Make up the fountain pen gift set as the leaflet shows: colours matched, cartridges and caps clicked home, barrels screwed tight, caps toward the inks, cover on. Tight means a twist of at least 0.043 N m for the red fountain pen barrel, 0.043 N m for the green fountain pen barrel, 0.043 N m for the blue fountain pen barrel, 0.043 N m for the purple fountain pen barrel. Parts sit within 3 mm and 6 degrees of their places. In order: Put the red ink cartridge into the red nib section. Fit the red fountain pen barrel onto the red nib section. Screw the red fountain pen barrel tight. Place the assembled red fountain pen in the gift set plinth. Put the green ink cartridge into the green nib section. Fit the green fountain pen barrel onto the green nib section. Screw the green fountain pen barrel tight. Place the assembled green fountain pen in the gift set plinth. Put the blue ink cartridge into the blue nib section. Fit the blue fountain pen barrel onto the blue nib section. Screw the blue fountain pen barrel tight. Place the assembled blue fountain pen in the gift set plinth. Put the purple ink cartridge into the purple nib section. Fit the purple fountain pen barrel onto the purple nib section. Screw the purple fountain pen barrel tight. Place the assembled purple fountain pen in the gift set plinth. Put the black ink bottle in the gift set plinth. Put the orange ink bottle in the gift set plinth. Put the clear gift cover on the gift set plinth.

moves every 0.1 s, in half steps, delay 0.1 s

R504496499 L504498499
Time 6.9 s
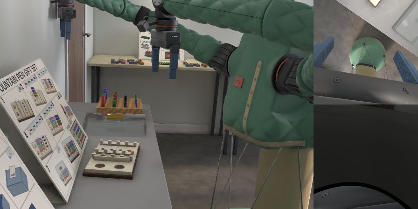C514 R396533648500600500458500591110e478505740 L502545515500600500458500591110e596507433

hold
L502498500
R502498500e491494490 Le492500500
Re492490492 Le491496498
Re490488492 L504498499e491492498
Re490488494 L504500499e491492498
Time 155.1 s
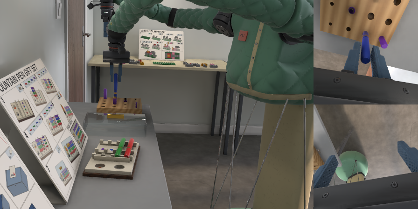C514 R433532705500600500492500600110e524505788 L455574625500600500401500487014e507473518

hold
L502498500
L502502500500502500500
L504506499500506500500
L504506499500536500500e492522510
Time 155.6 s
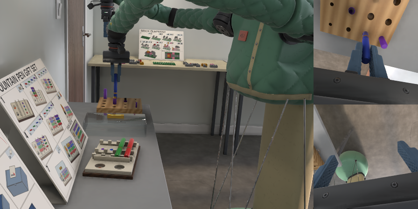C514 R433532705500600500492500600110e524504788 L455574625500600500401500489014e507474518

L502508500500572500500
L502508500500596500500e492538502
L503508497500606500500e492538502
L504508499500614500500e494536499
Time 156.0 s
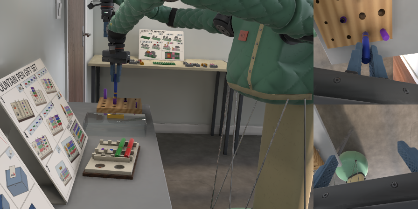C514 R433532705500600500492500600110e524504788 L455574625500600500414500551014e506477516

L504508499500612500500e494538499
L504508499500614500500e493538504
L504508499500614500500e494536501
L504508499500614500500e493534506
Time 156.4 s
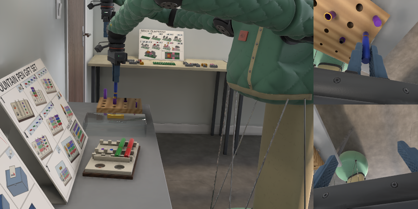C514 R433532705500600500492500600110e524504788 L455574625500600500481500598014e506482515

L503508497500612500500e493534506
L503508497500614500500e495532503
L504508499500612500500e494530508
L502508500500614500500e494532508
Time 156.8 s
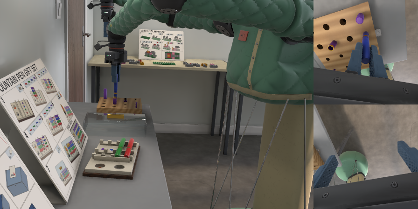C514 R433532705500600500492500600110e524504788 L455574625500600500560500580014e506486514

L501508498500614500500e494532508
L503508497500614500500e495528505
L504508499500614502500e494526510
L504508499500614502500e496522507
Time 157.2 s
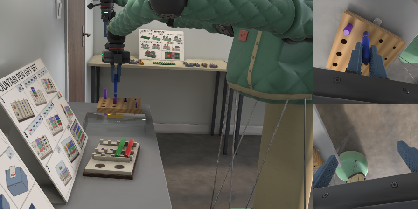C514 R433532705500600500492500600110e524504788 L455574625500600500598500518014e506488513

L504508499500612500500e496524507
L504508499500614500500e496524507
L504508499500612500500e496526507
L503508497500606500500e496524507
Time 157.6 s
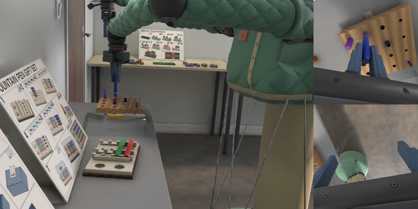C514 R433532705500600500492500600110e524505788 L455574625500600500573500432014e506491512

L503508497500608500500e496526507
L504508499500608502500e496524507
L504508499500608502500e495520512
L502508500500608500500e496520509
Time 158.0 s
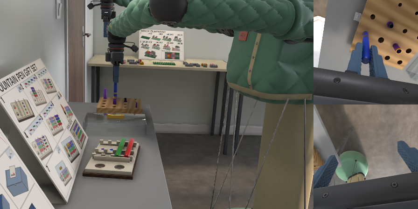C514 R433532705500600500492500600110e524504788 L455574625500600500503500400014e506493512

L502508500500610500500e496520509
L504508499500608500500e495520512
L504506499500602500500e495520512
L504504499500584500500
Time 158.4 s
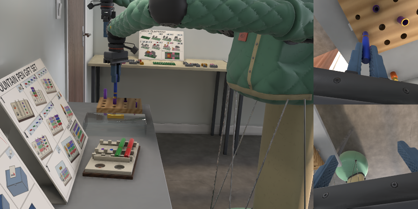C514 R433532705500600500492500600110e524505788 L455574625500600500439500421014e506494512

L504498499500550500500
L504496499500520500500
hold
hold
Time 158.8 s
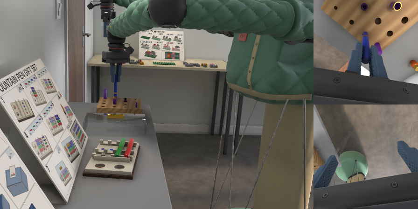C514 R433532705500600500492500600110e524505788 L455574625500600500417500444014e506495511

L504496499500498502510
L504494499500492502507
L502494500500466500500e495502514
L502496500500438500500
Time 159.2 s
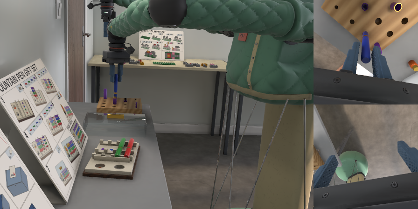C514 R433532705500600500492500600110e524505788 L455574625500600500420500440021e506495511

L502496500500414500500e496500511
L504498499500398500500
L501496498500392500500e496498511
L503498497500388500500
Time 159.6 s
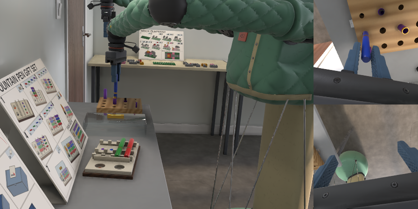C514 R433532705500600500492500600110e524505788 L455574625500600500486500401021e506493512

L504498499500388500500e495502514
L504498499500390500500
L502496500500388500500e496496511
L502498500500390500500
